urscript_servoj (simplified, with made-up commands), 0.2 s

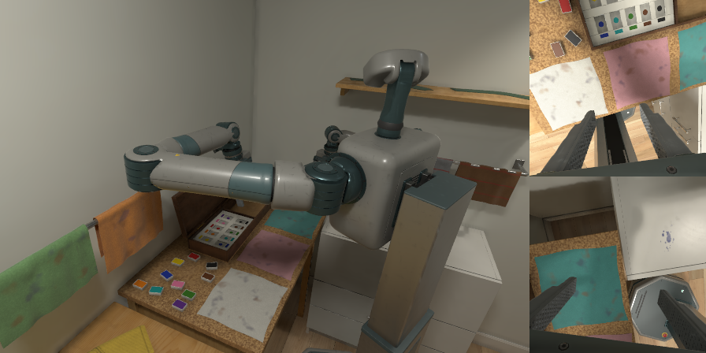R joints 42 59 -42 122 72 -105 -47, 484 -358 215, 0 0 -100, -99 -14 0, 128. L joints 94 49 -91 124 106 -81 93, 454 171 334, -17 -20 -96, 34 -93 14, 69. Torso joints 883. Base. Camera -319 782 910, 66 -60 -44, -65 -75 4
right: servoj([0.7261, 1.0251, -0.7402, 2.1339, 1.2542, -1.8253, -0.8173])
right: rq_move(0)
left: servoj([1.6390, 0.8536, -1.5898, 2.1670, 1.8432, -1.4175, 1.6254])
left: rq_move(118)
set_torso([0.883])
set_base([0.000, 0.000, 0.0000])

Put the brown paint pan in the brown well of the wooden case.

left: servoj([1.5876, 0.9182, -1.6613, 2.1985, 1.6476, -1.4208, 1.6508])
left: rq_move(123)
set_base([0.000, 0.000, -0.0003])
